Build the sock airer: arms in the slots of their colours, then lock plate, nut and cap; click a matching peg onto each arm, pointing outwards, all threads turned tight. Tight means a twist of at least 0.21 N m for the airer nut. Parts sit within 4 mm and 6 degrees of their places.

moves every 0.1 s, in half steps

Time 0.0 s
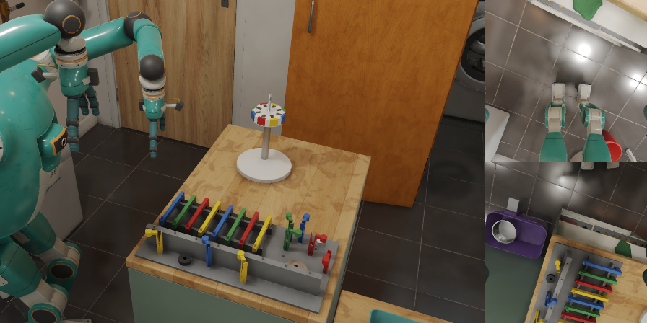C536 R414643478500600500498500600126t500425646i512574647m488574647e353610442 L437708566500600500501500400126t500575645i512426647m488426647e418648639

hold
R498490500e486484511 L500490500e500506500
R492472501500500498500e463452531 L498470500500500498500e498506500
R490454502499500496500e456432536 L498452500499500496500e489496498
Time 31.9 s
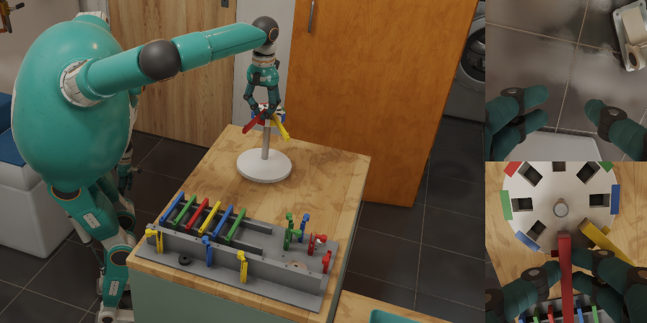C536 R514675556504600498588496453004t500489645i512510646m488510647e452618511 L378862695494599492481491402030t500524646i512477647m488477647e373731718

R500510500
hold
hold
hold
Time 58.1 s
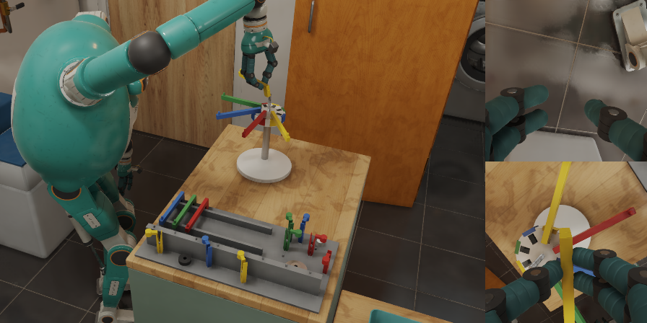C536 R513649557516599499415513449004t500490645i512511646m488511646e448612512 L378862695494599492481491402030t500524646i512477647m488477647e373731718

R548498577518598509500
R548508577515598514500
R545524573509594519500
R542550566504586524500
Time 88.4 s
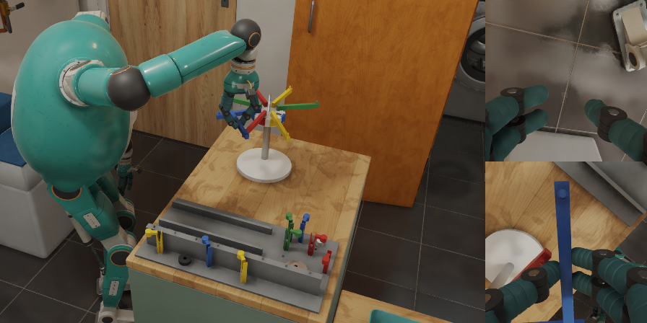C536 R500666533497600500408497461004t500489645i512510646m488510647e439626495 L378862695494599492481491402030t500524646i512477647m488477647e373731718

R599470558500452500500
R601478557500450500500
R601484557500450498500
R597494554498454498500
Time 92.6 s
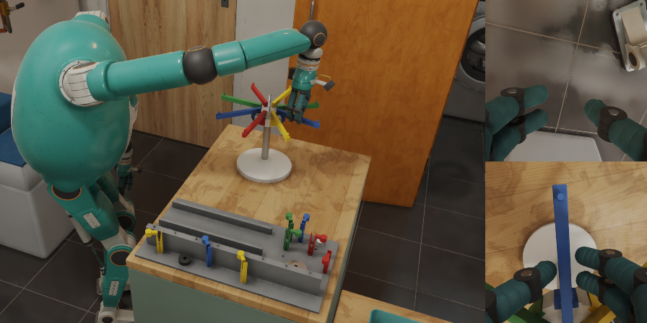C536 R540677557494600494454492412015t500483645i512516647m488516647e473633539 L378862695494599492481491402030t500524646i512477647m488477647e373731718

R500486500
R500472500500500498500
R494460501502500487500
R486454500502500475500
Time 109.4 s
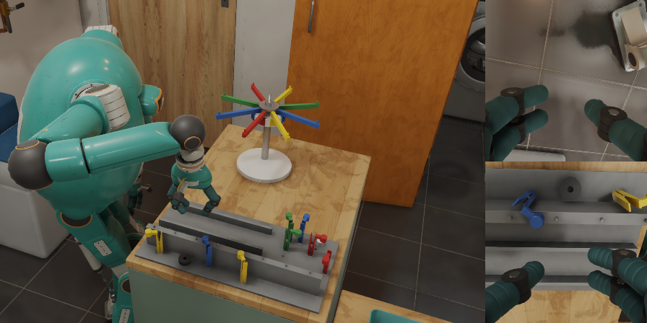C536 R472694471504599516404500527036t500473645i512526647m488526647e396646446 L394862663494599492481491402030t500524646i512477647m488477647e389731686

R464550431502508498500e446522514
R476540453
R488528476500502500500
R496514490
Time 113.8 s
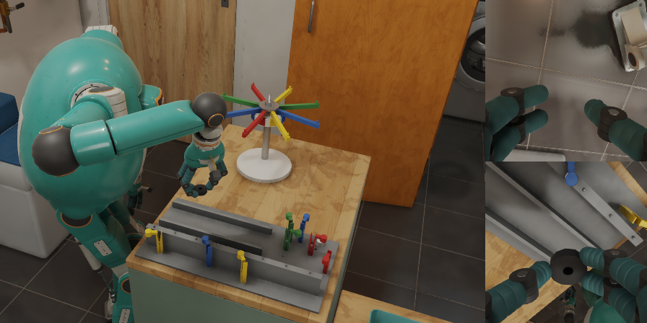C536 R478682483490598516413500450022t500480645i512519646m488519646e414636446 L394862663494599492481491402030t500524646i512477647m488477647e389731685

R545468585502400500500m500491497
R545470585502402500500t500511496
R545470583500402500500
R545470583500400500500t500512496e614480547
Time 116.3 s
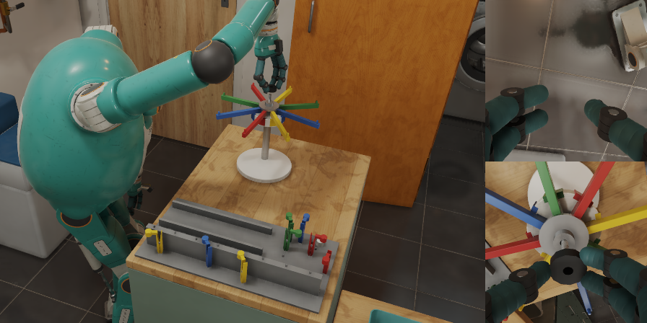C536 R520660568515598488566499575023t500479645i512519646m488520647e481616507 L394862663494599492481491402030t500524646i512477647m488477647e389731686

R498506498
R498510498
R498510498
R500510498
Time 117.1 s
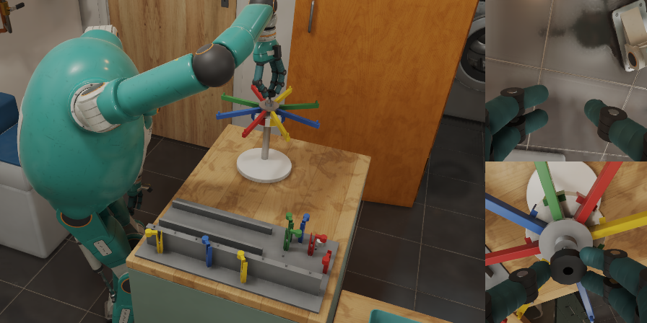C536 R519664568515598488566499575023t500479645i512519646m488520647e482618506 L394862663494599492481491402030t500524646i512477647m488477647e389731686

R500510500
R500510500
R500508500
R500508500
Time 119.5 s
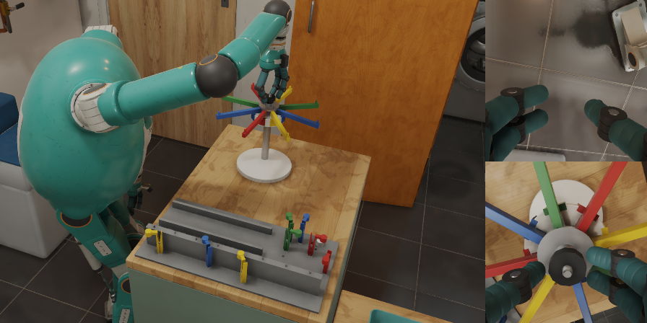C536 R520667568501600499566500575034t500474645i512525646m488525647e483623503 L394862663494599492481491402030t500524646i512477647m488477647e389731686

Rt500505500i500495500m500495500
hold
Rm500495500
Rt500499500i500495500m500495500
Rt500499500i500500501m500495500
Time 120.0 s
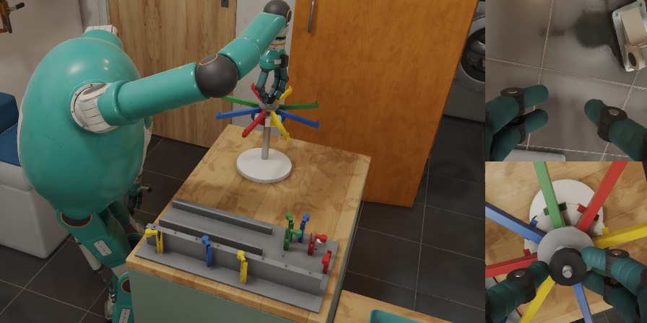C536 R520667568501600499566500575026t500476646i512520647m488520647e483623503 L394862663494599492481491402030t500524646i512477647m488477647e389731686

Rt500504499i500498499m500497499
Rt500511497i500494498m500493498
Rt500516495i500490496m500490496
Rt500514495m500489496
Rt500514495i500489496m500488495
Rt500514495
R500500500t500515495m500488496
Ri500489497
Rt500514495i500490497
Rt500513495m500489496
R500500500502524500500t500512496i500491498m500490497e496492499
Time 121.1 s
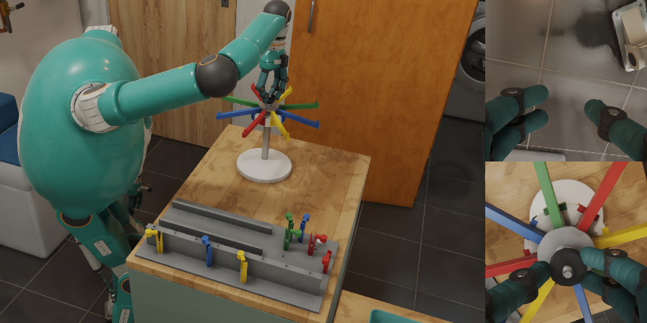C536 R520668567501600499567500574022t500479645i512519646m488519646e483623503 L394862663494599492481491402030t500524646i512477647m488477647e389731686

R500500500502568500500t500511496
R500500500500598500500i500492498
R500502502500608500500t500510497m500491497e490482502
R500502502500610500500
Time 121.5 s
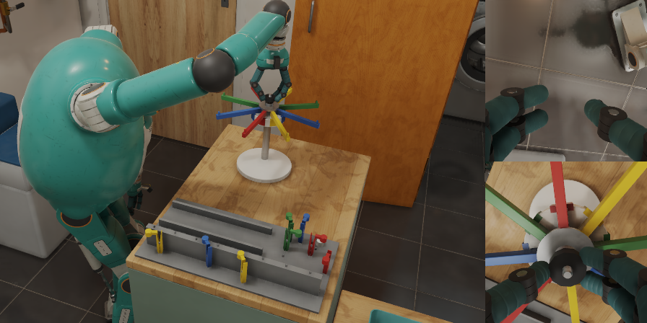C536 R519668568501600499599499513023t500479645i512519647m488519647e482619503 L394862663494599492481491402030t500524646i512477647m488477647e389731685

R500500502502610500500i500493498
R500500502502610500500
R500502502500610500500e489480504
R500502502500610502500
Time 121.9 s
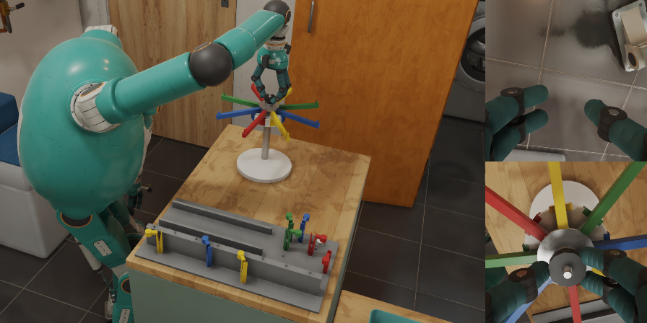C536 R519668568501600499578499437023t500479645i512519647m488519647e480616504 L394862663494599492481491402030t500524646i512477647m488477647e389731685

R502500502500610502500
R502500502502610500500e491482506
R502502502500610500500
R500502500500610500500
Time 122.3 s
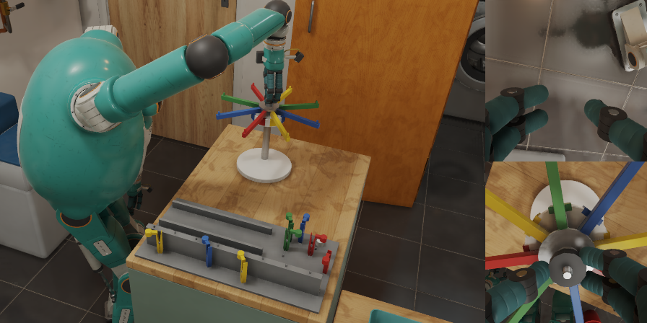C536 R520668568500600499508499400023t500479645i512519647m488519647e478612505 L394862663494599492481491402030t500524646i512477647m488477647e388731686

R502500502500610500500e487478508
R502502500500610500500
R502500500500610500500
R502500500500610500500
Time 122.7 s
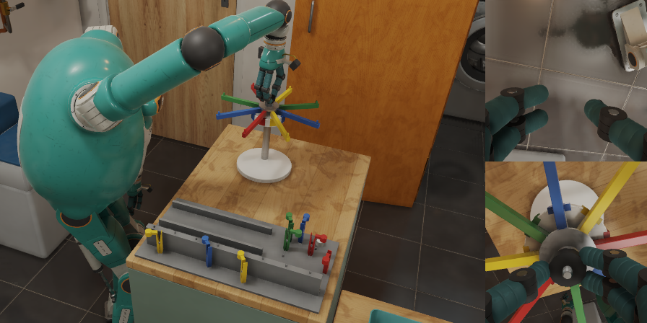C536 R520668568501600499433500425023t500479645i512519647m488519647e476608507 L394862663494599492481491402030t500524646i512477647m488477647e388731686

R502502500502612500500t500509497i500495498m500493498e486478511
R500502500502610500500t500507498i500496499
R500502500500610502500
R500502500500610502500m500494498
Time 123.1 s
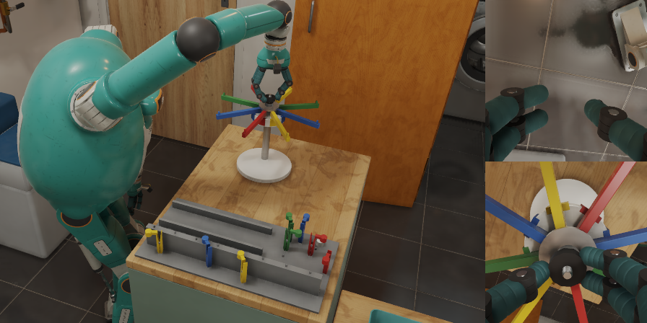C536 R520668568501600500400501497023t500479646i512519647m488519647e473604509 L394862663494599492481491402030t500524646i512477647m488477647e389731685

R500500500500610500500t500508497m500493498e483476517
R500502502500610500500t500509497i500494498
R500502500500610502500m500492498e494490511
R500500500502610502500t500510497e501502496
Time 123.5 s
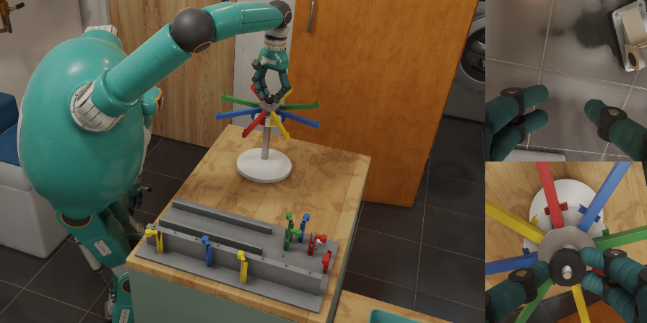C536 R520668567501600500429501571023t500479645i512519646m488519647e470600512 L394862663494599492481491402030t500524646i512477647m488477647e389731685

R500502500502610500500i500494498e499500496
R498502500500610500500e500500498
R498502502500610502500
R498502502500610502500t500511496
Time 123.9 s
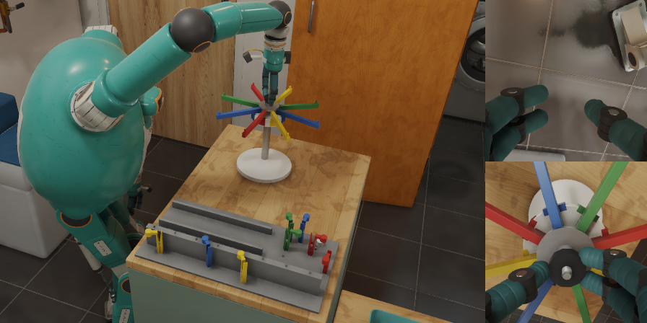C536 R520668567501600500502500600023t500479645i512518646m488519647e470600512 L394862663494599492481491402030t500524646i512477647m488477647e389731685

R498500502500610500500
R498500502500586500500t500505499i500497500m500496499
R500500502502542500500t500500501i500499500m500499500
R500500502502512500500t500498500i500501500m500501500
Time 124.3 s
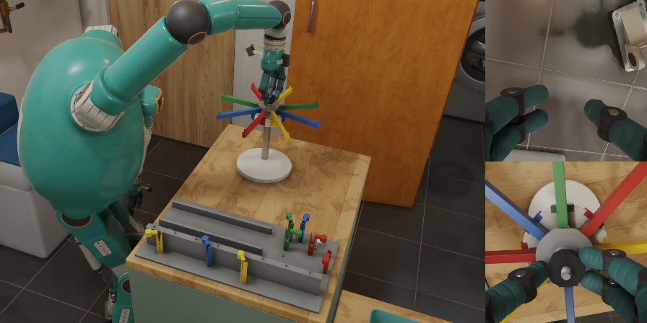C536 R520668567501600500549499587024t500477646i512518646m488519647e467597515 L394862663494599492481491402030t500524646i512477647m488477647e389731686

R500500502t500498500i500503500m500503500
Rt500498499i500504500m500504500
Rm500503500
hold
hold
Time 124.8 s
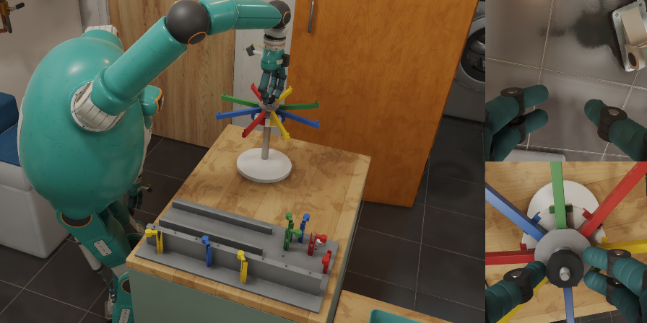C536 R520668568501600500550499587030t500475645i512522646m488523647e467597515 L394862663494599492481491402030t500524646i512477647m488477647e389731686

R500500500500476500500
R500500500498434500500
R502500498498402500500
R502500498500392500500
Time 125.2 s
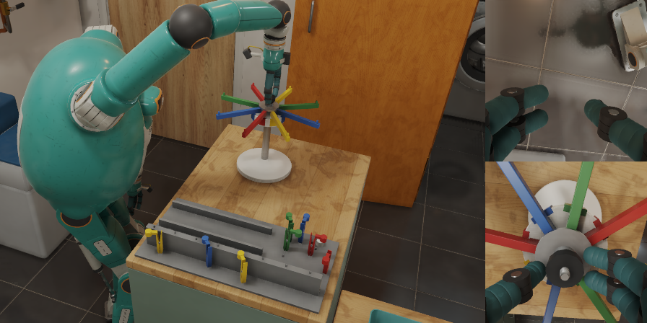C536 R520668568501600499510501599031t500475645i512522646m488523647e469599512 L394862663494599492481491402030t500524646i512477647m488477647e389731686

R502500500500392500500i500501500m500501500
R500500500500392498500
R500500502500392498500e512516490
R500500500500392500500i500501500
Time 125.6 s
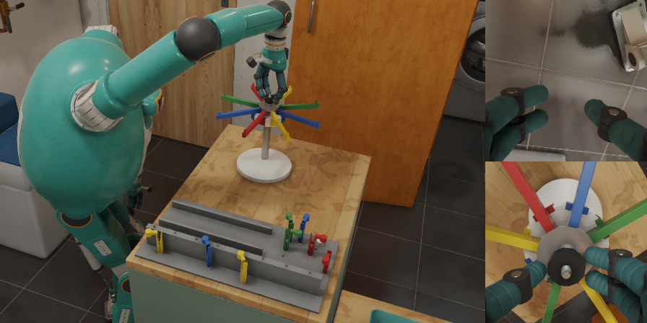C536 R520668568501600500436501577032t500475645i512523647m488524647e473604509 L394862663494599492481491402030t500524646i512477647m488477647e389731685

R500500500498392500500
R502504500498392500500
R500500502500392498500
R500500500500392498500e509514492
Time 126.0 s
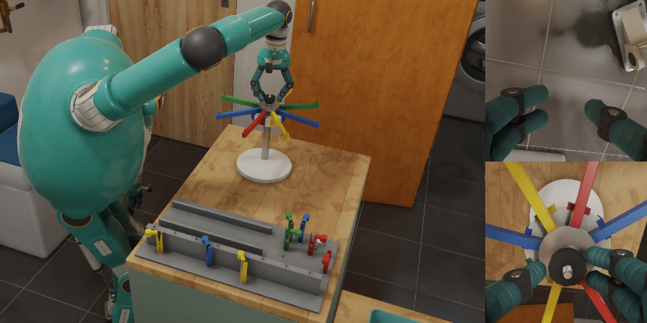C536 R520668568501600500400501507032t500475645i512524647m488524647e476609507 L394862663494599492481491402030t500524646i512477647m488477647e389731685

R498500500500392500500
R498500500500392500500
R500500500500392500500
R500500500498392500500
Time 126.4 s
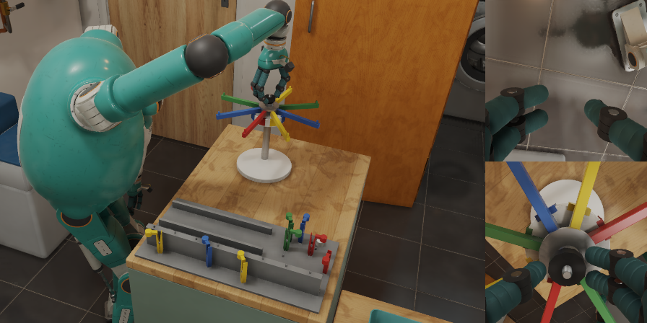C536 R520668568501600500425500434032t500475645i512524647m488524647e478613505 L394862663494599492481491402030t500524646i512477647m488477647e389731685

R500500500500392498500e508512497
R498500500500392498500
R498500498500392500500
R500502498498392500500
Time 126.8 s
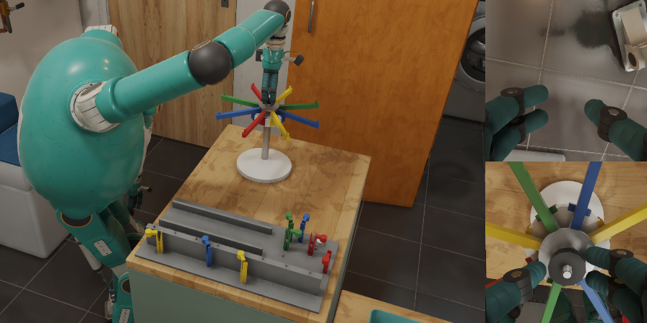C536 R519668568501600500495500400032t500475645i512524647m488524647e480616504 L394862663494599492481491402030t500524646i512477647m488477647e389731685

R502500500500390500500
R500500500500390500500e506512497
R500502500500392500500
R498500498500392498500
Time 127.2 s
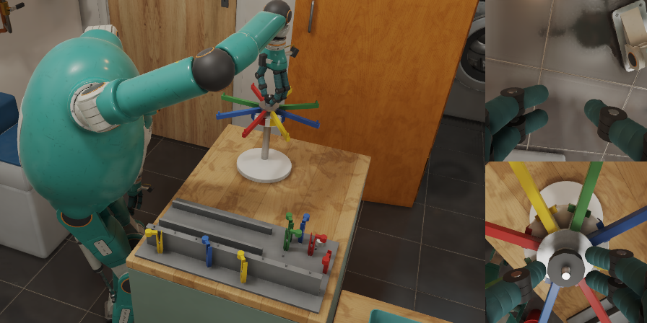C536 R520667568501600500568499427032t500475645i512524647m488524647e482619503 L394862663494599492481491402030t500524646i512477647m488477647e389731685

R500502498498392500500
R502500498498392500500e506512499
R500500500500416500500
R500498500500458500500
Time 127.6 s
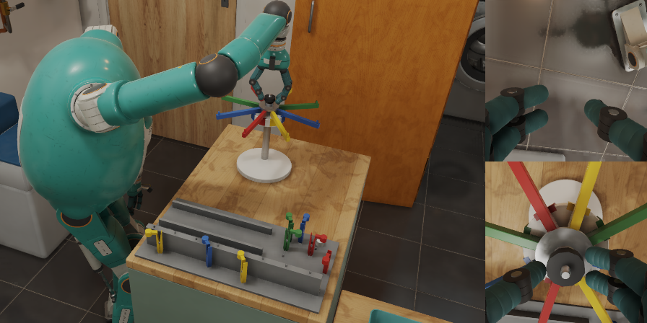C536 R520668568501600499600499491032t500475645i512524647m488524647e483622503 L394862663494599492481491402030t500524646i512477647m488477647e389731685

R500498500500488500500
hold
hold
hold
Rt500504500i500496500m500495499
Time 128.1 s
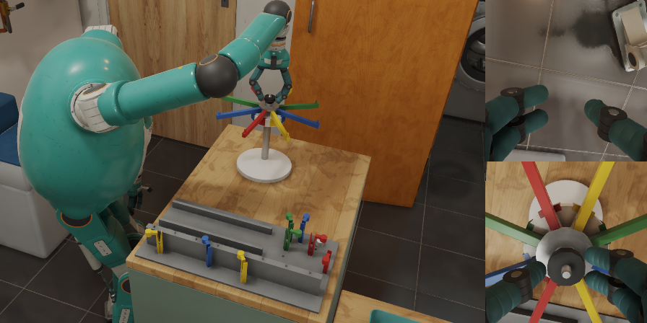C536 R520668568501600500600499497032t500475645i512524647m488524647e483623503 L394862663494599492481491402030t500524646i512477647m488477647e389731685

R500502500t500505500i500495500m500494499
Ri500495500m500494500
Rt500499500i500495500m500495500
Rt500499500i500500499m500496500
Rt500501500i500499500m500499500
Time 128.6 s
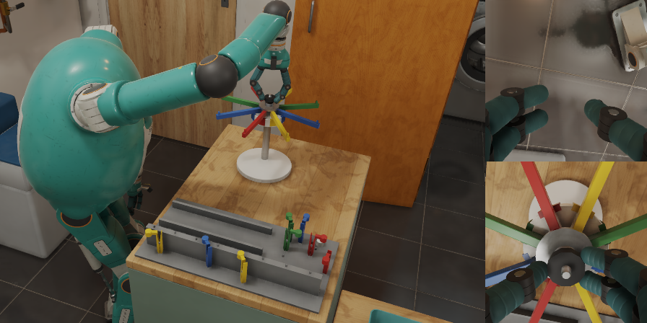C536 R520668568501600500600499497025t500477646i512520647m488517647e483623503 L394862663494599492481491402030t500524646i512477647m488477647e389731685

Rt500507498i500497499m500498499
Rt500510497i500493498m500496498
R500500500500508500500t500508497i500494498
R500500500500544500500t500507498
R500500502500584500500
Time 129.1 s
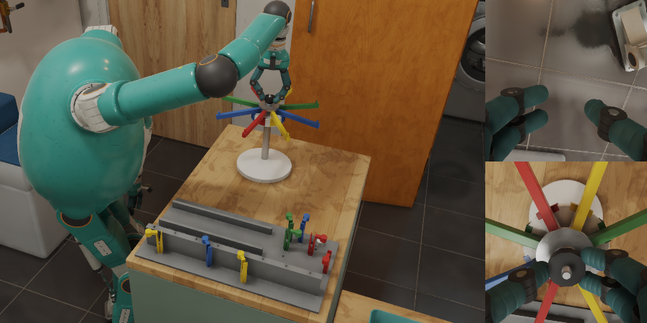C536 R520668568501600499599499484022t500479645i512520646m488517646e483622503 L394862663494599492481491402030t500524646i512477647m488477647e389731685

R500500502500604500500
R500500502502608500500e490480502
R500500502502608500500
R500500502500608500500
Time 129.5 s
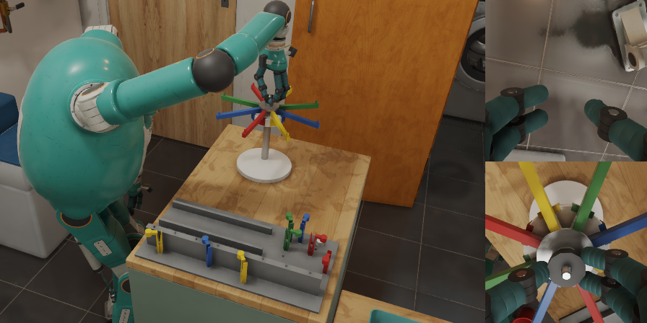C536 R519668568501600500559499419022t500479645i512520646m488517646e481619503 L394862663494599492481491402030t500524646i512477647m488477647e389731685

R502500502500610500500
R502500502500610500500e491480508
R502500502502608500500
R502500502502608500500t500508497i500493498m500494498
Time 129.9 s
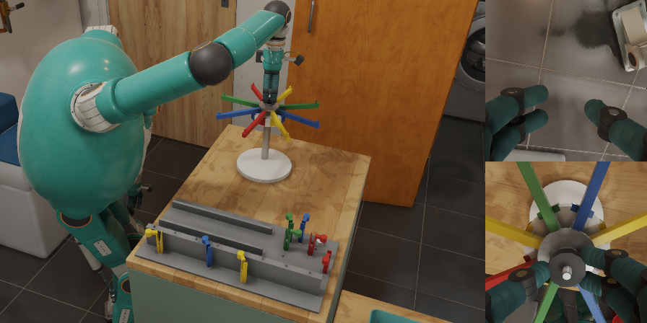C536 R519668568501600499483500401022t500479645i512520646m488518646e480615504 L394862663494599492481491402030t500524646i512477647m488477647e388731686

R502500500500610500500t500509497i500492498
R502500500500610502500m500493498e489480508
R502500500500608500500t500508497m500494498
R502500500500608500500t500509497m500493498
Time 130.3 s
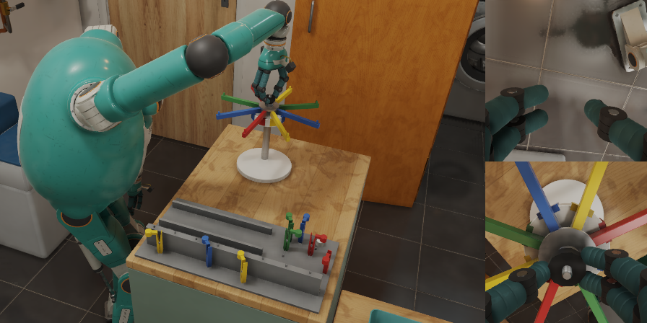C536 R520668568501600499417500444022t500479645i512520647m488517646e478612505 L394862663494599492481491402030t500524646i512477647m488477647e389731685

R502500500502608500500t500508498m500494499
R502500500502608500500t500506498i500494498m500496499e487478506
R502500500500608500500
R500500500500610502500
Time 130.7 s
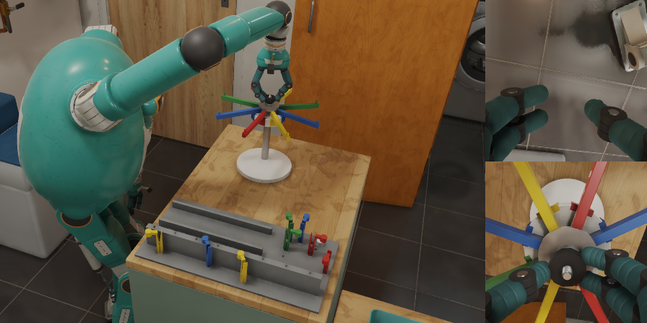C536 R520668568501600500402501520022t500479645i512520646m488518646e475608507 L393862663494599492481491402030t500524646i512477647m488477647e389731685

R500500500500610502500
R500500500500608500500
R500500500500608500500e482476513
R498500500502608500500
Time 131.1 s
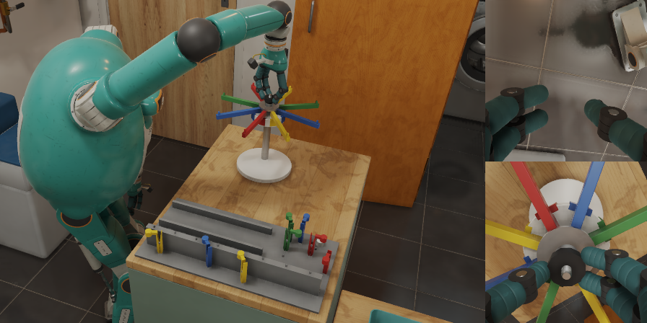C536 R520668568501600499446501584022t500479645i512520646m488517646e472604509 L394862663494599492481491402030t500524646i512477647m488477647e389731685

R498500500502608500500
R498500500500608502500
R498500500500608502500
R498500502500602500500t500505498i500496499m500497499e484478523
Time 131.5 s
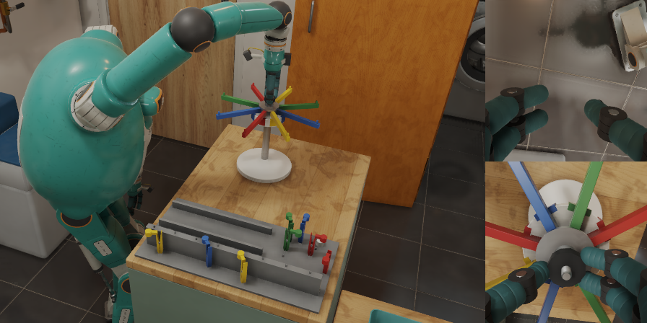C536 R520668567501600500523500597022t500479645i512520646m488517646e469599512 L394862663494599492481491402030t500524646i512477647m488477647e389731686

R498500502500564500500t500502500i500499500m500499500
R498498502500524500500t500499500i500501500m500501500
Rt500498500i500502500m500502500
Rt500497500i500503500m500503500
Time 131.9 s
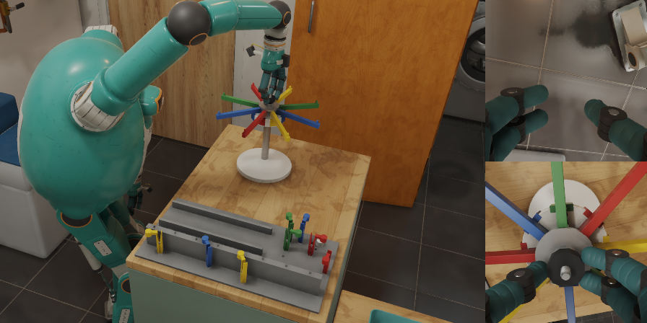C536 R520668567501600499550500587026t500477646i512521646m488518646e467597514 L394862663494599492481491402030t500524646i512477647m488477647e389731685

hold
Rm500502500
Rt500501500m500503500
R500500500500492500500t500501500i500501500m500503500
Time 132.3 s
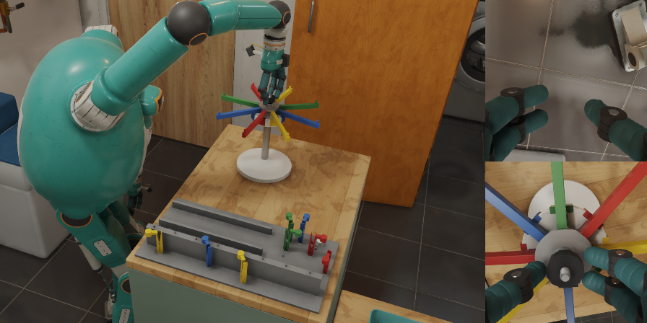C536 R520668568501600499549500587030t500475646i512523647m488521646e467597514 L394862663494599492481491402030t500524646i512477647m488477647e389731685

R500500500500456500500m500503500
R502500500500416500500
R504502497500396500500
R502500498500392500500
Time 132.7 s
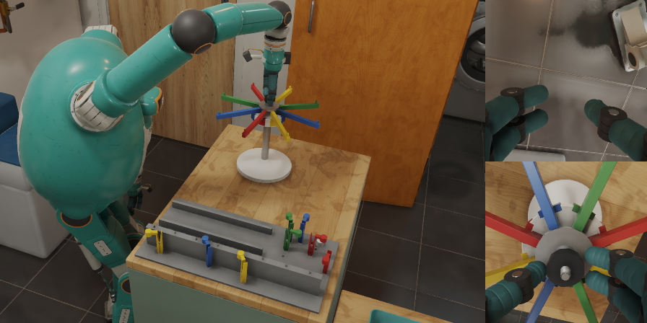C536 R520668567501600500490500600031t500475646i512524647m488524647e470601511 L394862663494599492481491402030t500524646i512477647m488477647e389731685

R500500500500392498500t500499500e514518485
R500500502500392498500t500499500
R500500502498392500500
R502500500498392500500
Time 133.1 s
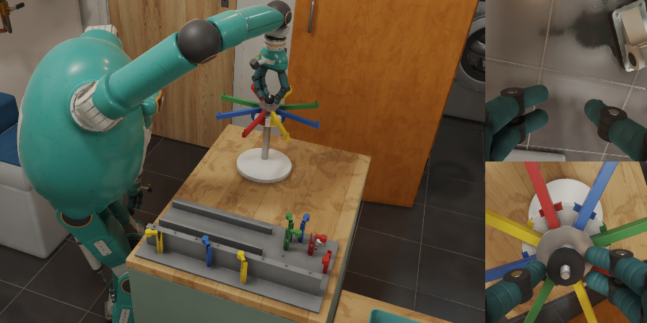C536 R520668568501600499422501563032t500474646i512524647m488524647e473605508 L394862663494599492481491402030t500524646i512477647m488477647e389731685

R500500500500392500500e510518490
R500500500500392500500
R498500500500392498500
R500498500500392498500
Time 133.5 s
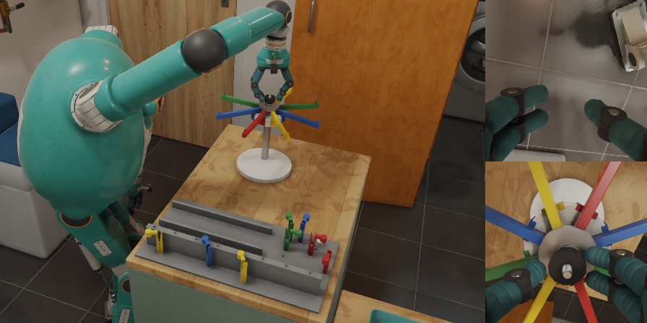C536 R520668568501600500401501488032t500474646i512524647m488524647e476609506 L394862663494599492481491402030t500524646i512477647m488477647e388731686

R500502500498392500500e509516494
R500502500500392500500
R498500500500390500500
R498500500500390500500
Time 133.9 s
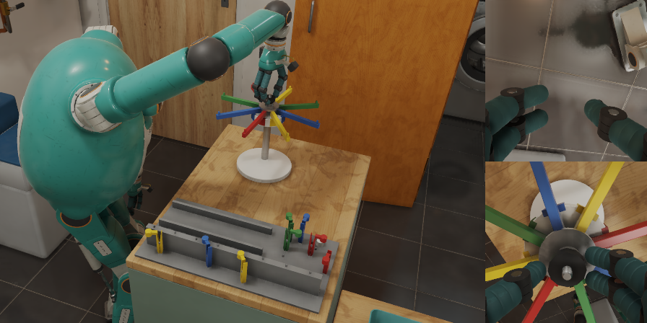C536 R520668568501600500440500420032t500474646i512524647m488524647e479613505 L394862663494599492481491402030t500524646i512477647m488477647e388731686

R500500500500392498500e510516496
R500500500500392498500
R498500498498392500500
R500502498498392500500e508514499
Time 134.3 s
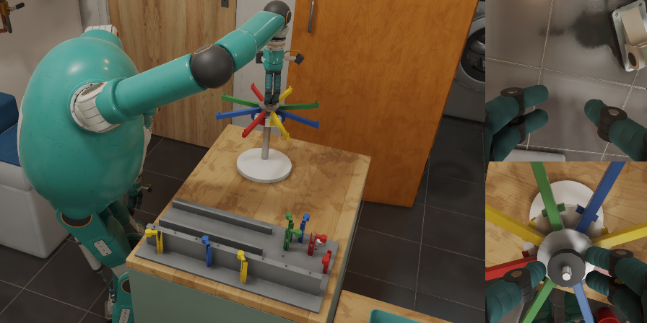C536 R520668568501600499515499401032t500474646i512524647m488524647e481617504 L393862663494599492481491402030t500524646i512477647m488477647e389731685

R500500500500392500500
R500500500500392500500
R500502498500392500500
R500500498500392500500e506512497
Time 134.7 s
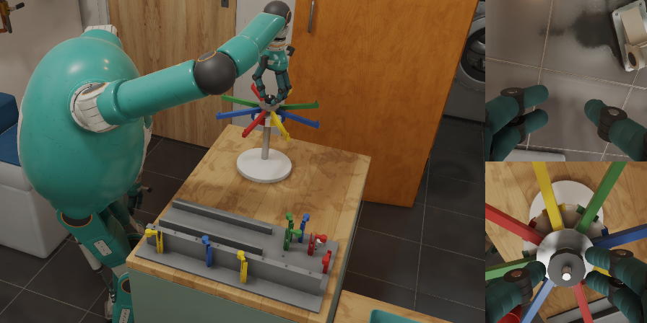C536 R520668568501600500581499442032t500474646i512524647m488524647e482621503 L394862663494599492481491402030t500524646i512477647m488477647e389731685

R500500498500392500500
R500500500500398500500
R500500500500436500500
R500500500500476498500
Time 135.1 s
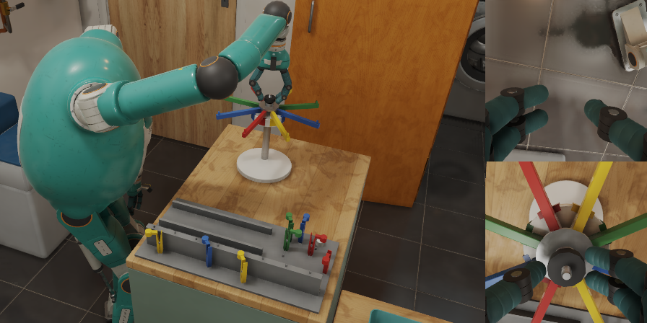C536 R520668568501600500600499496032t500474646i512524647m488524647e484623503 L394862663494599492481491402030t500524646i512477647m488477647e389731685

hold
R500500500
Rt500505500i500496500m500496500
Ri500495500m500495500
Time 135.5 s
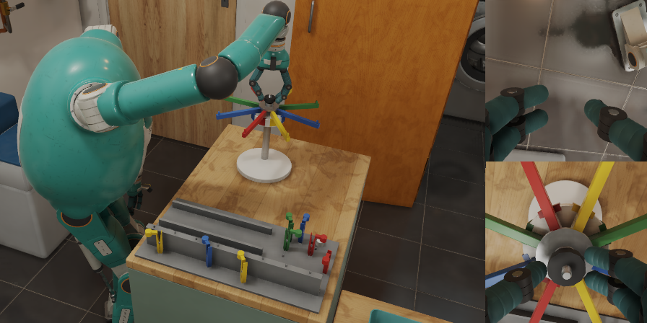C536 R520668568502600500600498497029t500476646i512522647m488522647e483623502 L394862663494599492481491402030t500524646i512477647m488477647e389731685

R500502500t500505500i500495500
Rt500500499i500495500m500495500
Ri500499500m500495500
Rt500504499i500498499m500499499
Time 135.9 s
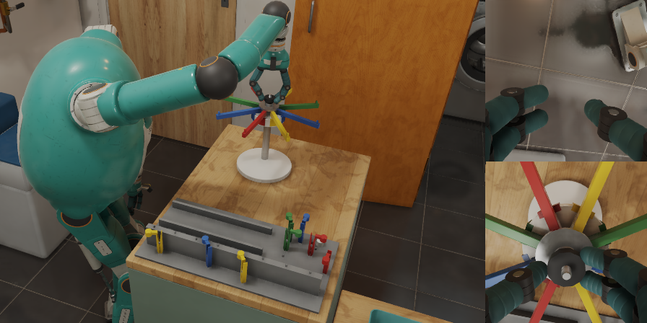C536 R520668568502600500600498496025t500476645i512519647m488518647e483623502 L394862663494599492481491402030t500524646i512477647m488477647e389731685

Rt500509498i500496499m500498499
Rt500513497i500494498m500495498
R500500500500506500500i500493498m500494498
R502500502500544502500m500493498
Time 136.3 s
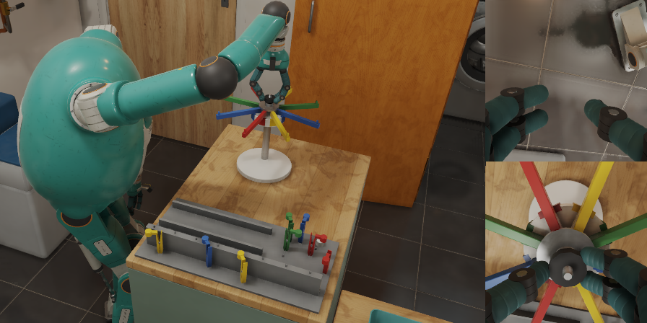C536 R519668568501600500600499491023t500479645i512519647m488519646e483623502 L394862663494599492481491402030t500524646i512477647m488477647e389731685

R502500502500584502500e495484505
R502500502500604500500
R502500502500610500500
R502500502500610500500
